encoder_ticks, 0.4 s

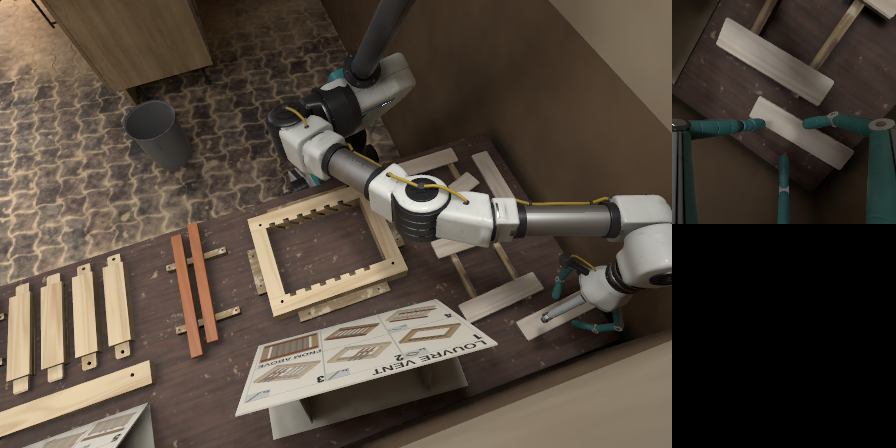R joints 131 -11 -92 46 100 -104 -28, 785 100 44, -1 -15 -99, 9 99 -15, 60, tips 0 -36 184, 31 18 183, -32 18 183. Torso joints 66. Base. Camera 767 -373 930, -41 17 -89, 48 88 -5
3538,1927,1001,2571,3181,864,1725,60,0,-36,184,31,18,183,-32,18,183,66,0,0,2048

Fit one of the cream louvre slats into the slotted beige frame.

3531,1937,977,2595,3195,888,1729,59,0,-36,184,31,18,183,-32,18,183,67,0,0,2048
